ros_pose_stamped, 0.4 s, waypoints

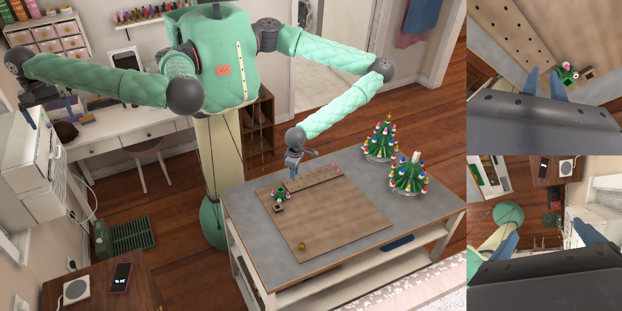R 290 -751 1394, 0 0 -100, 0 -100 0, 110. L 548 73 908, 0 0 -100, 53 -85 0, 24. Base. Camera 1425 -605 1977, -70 31 -65, 47 88 -9
right_pose: {position: {x: 0.2895, y: -0.7508, z: 1.3940}, orientation: {x: -1.000, y: 0.000, z: 0.001, w: 0.001}}
right_gripper: {position: 0.1100}
left_pose: {position: {x: 0.5485, y: 0.0727, z: 0.9084}, orientation: {x: 0.961, y: 0.276, z: 0.002, w: 0.002}}
left_gripper: {position: 0.0239}
base: {forward: 0.0000, left: 0.0000, turn_left: 0.000}

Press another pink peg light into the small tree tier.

right_pose: {position: {x: 0.2898, y: -0.7515, z: 1.3935}, orientation: {x: -1.000, y: 0.000, z: 0.001, w: 0.002}}
left_pose: {position: {x: 0.5707, y: 0.2219, z: 0.8903}, orientation: {x: 0.994, y: 0.106, z: -0.001, w: 0.001}}
